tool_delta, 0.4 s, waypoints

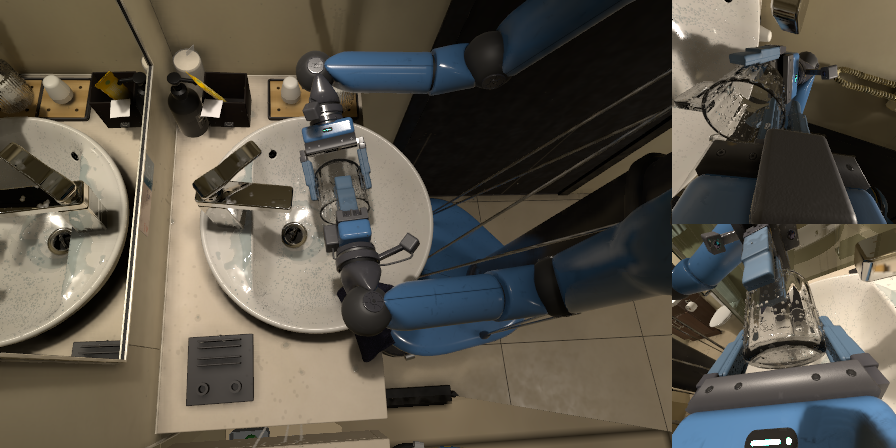R 68 755 323, 23 30 -93, -96 21 -17, 92. L 68 697 300, -13 21 97, -7 -98 20, 17. Camera 909, 7 95 32, 100 -8 0

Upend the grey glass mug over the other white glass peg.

R496500492500499500468 L500500491500500500511
